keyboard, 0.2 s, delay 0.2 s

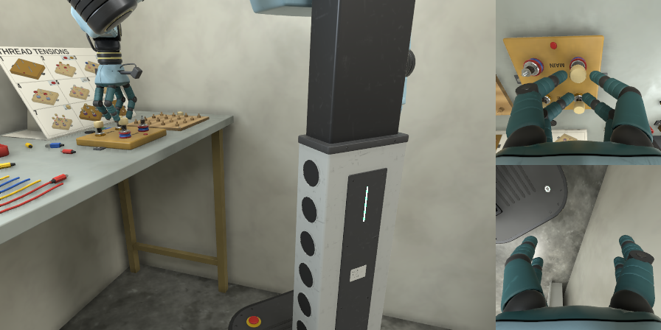R 357 548 1036, -8 98 20, 1 -20 98, 112, tips 19 -66 131, 19 66 131, -19 66 131, -19 -66 131. L -356 154 907, 0 100 0, -35 0 -94, 30, tips 19 23 130, 19 -23 131, -19 -14 128, -19 14 128. Base. Camera 1076, 0 31 95, 100 1 0

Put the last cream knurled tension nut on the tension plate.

L> d6 r9 w42 q13 l1 z4 middle 0 -1 0 ring 0 1 0
